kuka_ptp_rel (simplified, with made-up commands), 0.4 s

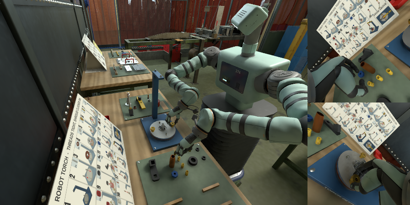R joints 70 26 -72 109 71 -123 140, 461 3 59, 0 0 -100, 99 -14 0, 17, tips 12 25 104, 21 54 105, 6 54 105. L joints 82 70 -88 119 63 -79 117, 514 227 85, 0 0 -100, -98 -19 0, 12, tips 14 -22 90, 14 -56 91, 5 -37 62. Torso joints 210. Base. Camera 781 569 624, -28 -79 -55, -95 32 1

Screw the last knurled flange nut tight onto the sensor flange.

R: PTP_REL {A1 -0.14, A2 1.19, A3 -0.01, A4 1.02, A5 -1.93, A6 3.70, A7 -5.26}
R: GRIP(20.1)
R: SET_thumb({thumb_x -4.8, thumb_y -27.3, thumb_z 11.0})
R: SET_index({index_x 1.8, index_y 16.0, index_z 5.0})
R: SET_middle({middle_x 1.0, middle_y 14.6, middle_z 6.0})
L: GRIP(12.3)
